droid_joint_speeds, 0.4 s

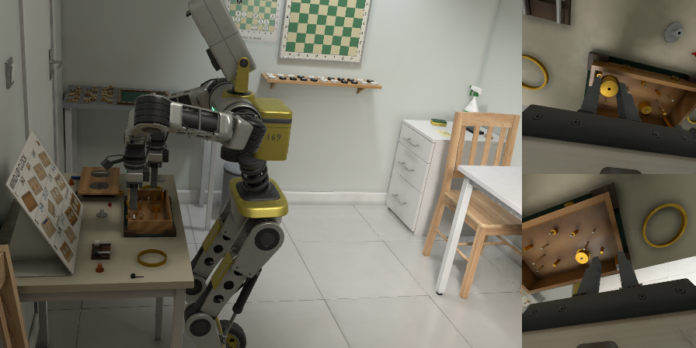R joints 63 37 -82 132 -112 97 -85, 284 -98 91, 0 1 -100, -6 -100 -1, 27. L joints 108 23 -125 117 -86 58 -93, 354 82 97, 1 0 -100, 0 -100 0, 26. Torso joints 405. Base. Camera 385 1680 854, -24 -90 -37, -97 21 11

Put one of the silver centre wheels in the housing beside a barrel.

[-0.08, 1.00, 0.12, 0.23, 0.08, -0.31, -0.51, 0.75, -0.07, -0.19, -0.10, 0.48, -0.46, -0.11, 0.80, 0.99, -0.002, 0.000, 0.000, 0.000]
